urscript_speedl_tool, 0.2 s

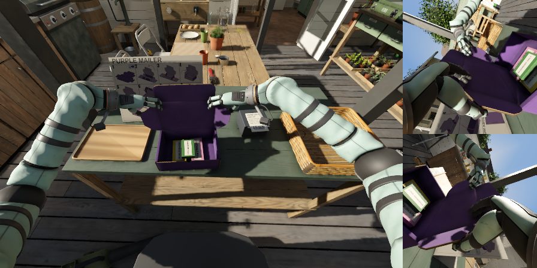R 68 377 422, -34 85 39, -93 -37 0, 64, tips 11 1 104, 18 77 105, 4 78 105. L -182 376 410, 31 85 43, -92 38 -8, 65, tips 11 -1 104, 18 -78 105, 4 -78 105. Base. Head 0 45. Camera 578, 0 78 63, 100 0 0

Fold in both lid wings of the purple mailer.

speedl(in_tool([0.019, 0.017, -0.005, 0.01, -0.23, 0.64]), a=5) # right
rq_move(54) # right
set_thumb([0.000, 0.000, 0.000]) # right
set_index([0.000, 0.000, 0.000]) # right
set_middle([-0.005, 0.001, 0.002]) # right
speedl(in_tool([0.017, -0.017, -0.011, -0.01, -0.25, -0.64]), a=5) # left
rq_move(52) # left
set_thumb([0.005, -0.004, 0.004]) # left
set_index([0.000, 0.000, 0.000]) # left
set_middle([0.000, 0.000, 0.000]) # left
set_base([0.000, 0.000, 0.00])
set_head([0.00, 0.00])
